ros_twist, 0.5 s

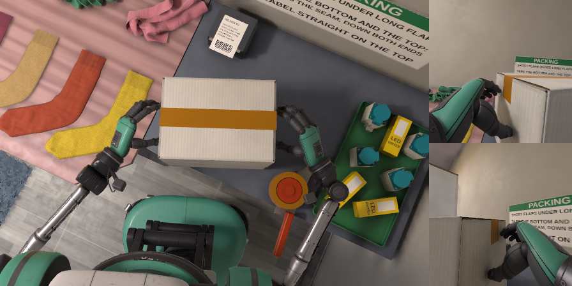R 445 -275 170, 42 78 -46, 75 -2 66, 80, tips 12 -1 124, 19 94 125, 4 95 126, -13 95 121, -27 95 107. L 432 37 169, 40 -75 -53, -85 -9 -51, 80, tips 11 1 124, 19 -94 126, 4 -94 125, -13 -95 122, -27 -93 108. Base. Camera 269 -131 1199, 12 2 -99, 8 -100 -1

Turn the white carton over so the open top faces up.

right_twist: {linear: {x: 0.019, y: -0.020, z: 0.050}, angular: {x: -0.02, y: 0.68, z: -0.05}}
right_gripper: {position: 0.080}
right_thumb: {thumb_x: 0.003, thumb_y: 0.000, thumb_z: 0.000}
right_index: {index_x: 0.005, index_y: -0.001, index_z: -0.001}
right_middle: {middle_x: 0.000, middle_y: 0.000, middle_z: 0.000}
right_ring: {ring_x: 0.000, ring_y: 0.000, ring_z: 0.000}
right_little: {little_x: 0.000, little_y: 0.000, little_z: 0.000}
left_twist: {linear: {x: 0.037, y: -0.019, z: 0.050}, angular: {x: -0.02, y: 0.69, z: -0.06}}
left_gripper: {position: 0.080}
left_thumb: {thumb_x: 0.009, thumb_y: 0.000, thumb_z: 0.000}
left_index: {index_x: 0.003, index_y: 0.000, index_z: -0.002}
left_middle: {middle_x: 0.000, middle_y: 0.000, middle_z: 0.000}
left_ring: {ring_x: 0.000, ring_y: 0.000, ring_z: 0.000}
left_little: {little_x: 0.000, little_y: 0.000, little_z: 0.000}
cmd_vel: {linear: {x: 0.000, y: 0.000}, angular: {z: 0.000}}
